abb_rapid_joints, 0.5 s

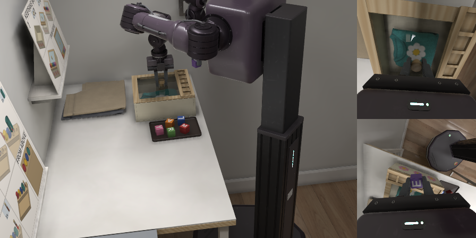R joints 114 47 -120 129 -70 5 101, 368 -177 187, 0 0 -100, -93 38 0, 29. L joints 94 -3 -115 75 -67 10 121, 475 -58 109, 0 0 -100, -74 -67 0, 27. Torso joints 786. Base. Camera -719 1446 1096, 51 -69 -52, -82 -57 -5
T_ROB_R: MoveAbsJ [114.1,46.6,-120.3,128.6,-70.3,4.7,100.7], vmax, fine, tool0;
T_ROB_R: g_MoveTo 29.0;
T_ROB_L: MoveAbsJ [94.3,-3.0,-114.6,75.1,-66.8,10.1,121.3], vmax, fine, tool0;
T_ROB_L: g_MoveTo 27.2;
Set_torso [785.7];
Set_base [0.0,0.0,0.0];

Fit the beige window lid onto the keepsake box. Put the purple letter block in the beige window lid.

T_ROB_R: MoveAbsJ [113.9,46.7,-120.4,128.5,-70.2,4.7,100.5], vmax, fine, tool0;
T_ROB_R: g_MoveTo 1.1;
T_ROB_L: MoveAbsJ [94.1,-3.2,-114.8,74.7,-66.7,10.0,121.2], vmax, fine, tool0;
T_ROB_L: g_MoveTo 44.2;
Set_base [-0.1,0.1,0.0];
